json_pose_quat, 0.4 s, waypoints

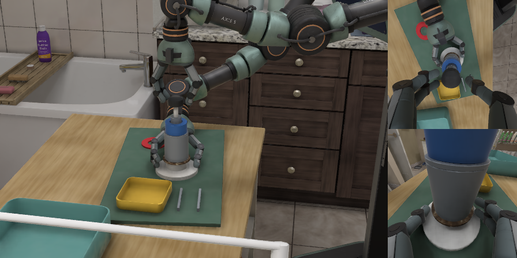R 656 47 34, 31 86 -41, 95 -29 10, 84, tips 0 -51 146, 12 49 147, -12 50 147. L 655 51 212, 0 0 -100, -73 68 0, 48, tips 0 33 145, 12 -32 146, -12 -31 146. Base. Camera 1071 1344 757, -30 -85 -42, -94 34 0
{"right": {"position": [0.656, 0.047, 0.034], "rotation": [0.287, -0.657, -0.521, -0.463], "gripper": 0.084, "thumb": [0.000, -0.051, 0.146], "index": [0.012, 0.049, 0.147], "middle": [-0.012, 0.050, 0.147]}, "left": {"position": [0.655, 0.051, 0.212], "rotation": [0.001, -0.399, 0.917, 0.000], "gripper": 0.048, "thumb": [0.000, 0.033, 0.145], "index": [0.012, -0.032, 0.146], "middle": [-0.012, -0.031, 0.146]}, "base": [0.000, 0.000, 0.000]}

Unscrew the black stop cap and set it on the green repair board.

{"right": {"position": [0.654, 0.045, 0.024], "rotation": [0.282, -0.660, -0.523, -0.460], "gripper": 0.069, "thumb": [0.000, -0.046, 0.146], "index": [0.012, 0.050, 0.147], "middle": [-0.012, 0.042, 0.147]}, "left": {"position": [0.658, 0.052, 0.211], "rotation": [0.000, 0.047, 0.999, 0.000], "index": [0.012, -0.033, 0.146], "middle": [-0.012, -0.032, 0.146]}}
